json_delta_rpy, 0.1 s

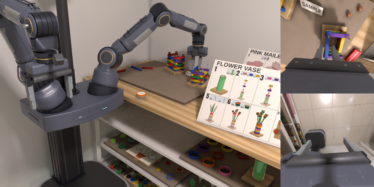R 428 -318 1089, 0 0 -100, 0 -100 0, 110. L 282 681 943, 1 0 -100, 97 26 1, 28. Base. Camera 1147 -650 1426, -65 65 -39, 70 71 0

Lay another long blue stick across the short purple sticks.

{"left": {"position": {"x": -0.1, "y": -0.3, "z": 1.5}, "grip": 0.28}}
